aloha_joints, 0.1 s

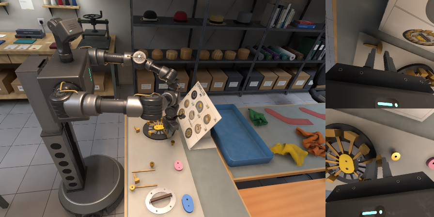R joints 94 18 -112 79 -70 8 -53, 591 -185 67, 0 0 -100, 41 -91 0, 14. L joints 93 -6 -132 38 -64 34 -33, 673 118 65, 0 1 -100, 10 -99 -1, 24. Torso joints 746. Base. Camera 328 -964 904, 20 77 -61, 98 -20 7
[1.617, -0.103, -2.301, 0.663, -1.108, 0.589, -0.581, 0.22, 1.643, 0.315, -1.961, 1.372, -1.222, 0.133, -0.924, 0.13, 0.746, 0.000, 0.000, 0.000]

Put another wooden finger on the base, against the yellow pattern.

[1.617, -0.102, -2.300, 0.664, -1.108, 0.588, -0.581, 0.22, 1.629, 0.306, -1.977, 1.367, -1.200, 0.127, -0.918, 0.07, 0.747, 0.000, 0.000, 0.000]
